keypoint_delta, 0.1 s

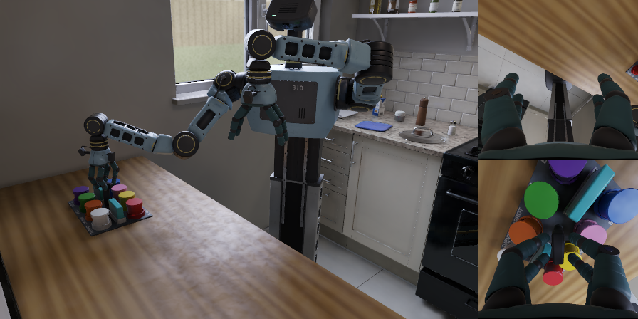R -484 542 1202, 0 100 0, 30 0 95, 27, tips 18 -20 131, 19 23 131, -19 23 131, -19 -23 131. L 47 270 890, 0 100 0, -93 0 37, 112, tips 19 66 131, 19 -66 131, -19 -66 131, -19 66 131. Base. Camera 648, 0 35 94, 100 0 0

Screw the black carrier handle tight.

R500502500502501509497501491t500506500i500495500m500495500r500505500 L500500500 B500500500
